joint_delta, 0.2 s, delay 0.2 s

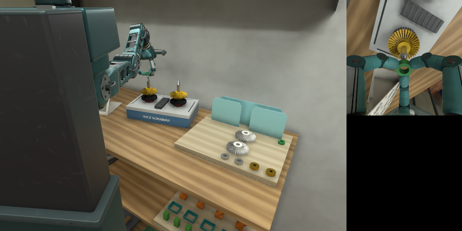R joints 0 78 43 -12 -83 -164, 731 -20 1031, 0 0 -100, -95 32 0, 22, tips 0 -19 135, 16 10 136, -17 10 136. Torso joints 557. Base. Camera -393 -259 1366, 89 8 -45, 9 -100 0

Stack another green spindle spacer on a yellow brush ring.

R502485501501514501485t500505497i488495492m512495493 B500500500
